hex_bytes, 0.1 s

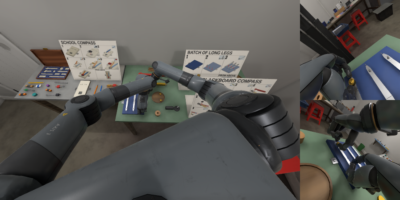R -22 675 435, -13 99 -8, -84 -15 -52, 0, tips 35 77 94, 30 111 121, 6 40 65, -13 38 59. L -63 671 291, 0 100 0, 2 0 100, 8, tips 17 -29 108, 25 -64 109, 6 -44 74, -13 -40 66. Base. Head -24 61. Camera 695, 0 88 48, 100 0 0

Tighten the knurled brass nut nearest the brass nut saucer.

800800800800800800FFF800800800800800800800800800800800800800815806802808587E8A800800800800800800800800800800800800800800800800800
